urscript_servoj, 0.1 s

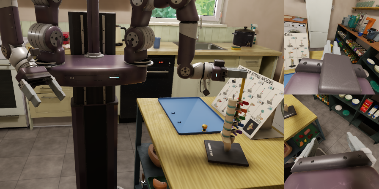R joints 41 -7 53 136 98 52 -12, 298 -164 303, 58 53 -62, 74 -65 13, 94. L joints 45 5 68 105 25 -88 -1, 297 553 373, 35 94 1, 94 -35 0, 10. Torso joints 846. Base. Camera 1101 -48 627, -90 23 -36, 22 97 4
servoj([0.7104, -0.1296, 0.9243, 2.3744, 1.7086, 0.9045, -0.2030]) # right
rq_move(0) # right
servoj([0.7770, 0.0896, 1.1814, 1.8328, 0.4318, -1.5422, -0.0114]) # left
rq_move(228) # left
set_torso([0.846])
set_base([0.000, 0.000, 0.0000])

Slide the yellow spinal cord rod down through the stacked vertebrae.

servoj([0.7753, 0.1774, 1.2239, 1.7562, 0.4322, -1.5880, 0.0108]) # left
rq_move(254) # left
set_base([0.000, 0.000, -0.0002])
